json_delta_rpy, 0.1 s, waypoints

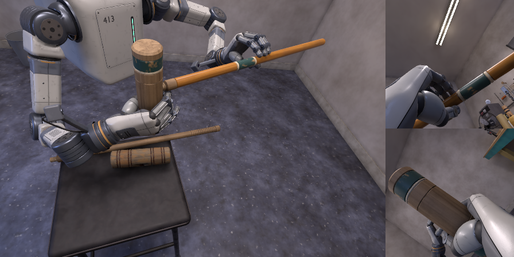R 397 -103 965, -27 93 26, 96 23 16, 3, tips 16 37 120, 20 63 123, 4 47 123, -13 55 121, -28 85 110. L 494 159 997, 96 -28 5, 6 3 -100, 16, tips 16 -30 125, 22 -62 125, 4 -61 125, -13 -61 122, -28 -59 109. Camera 671 -355 1245, -38 56 -73, 75 66 12

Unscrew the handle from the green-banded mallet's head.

{"right": {"position": {"x": -0.5, "y": -0.3, "z": 1.6}, "rotation": {"roll": 0.9, "pitch": -0.7, "yaw": 0.6}, "grip": 0.00, "thumb": {"thumb_x": -0.4, "thumb_y": 14.9, "thumb_z": -5.2}, "index": {"index_x": 0.8, "index_y": -3.7, "index_z": -0.4}, "middle": {"middle_x": 0.1, "middle_y": 0.2, "middle_z": 0.7}, "ring": {"ring_x": -0.1, "ring_y": 0.2, "ring_z": 0.0}, "little": {"little_x": 1.2, "little_y": 0.5, "little_z": -0.2}}, "left": {"position": {"x": 0.7, "y": -0.3, "z": 2.0}, "rotation": {"roll": 6.4, "pitch": 20.8, "yaw": 1.8}, "grip": 0.02, "thumb": {"thumb_x": 2.4, "thumb_y": -30.6, "thumb_z": -13.0}, "index": {"index_x": -1.1, "index_y": 14.0, "index_z": -5.0}, "middle": {"middle_x": 0.1, "middle_y": 10.2, "middle_z": -4.3}, "ring": {"ring_x": 0.3, "ring_y": 4.1, "ring_z": -1.1}, "little": {"little_x": 0.1, "little_y": 0.0, "little_z": 0.0}}}
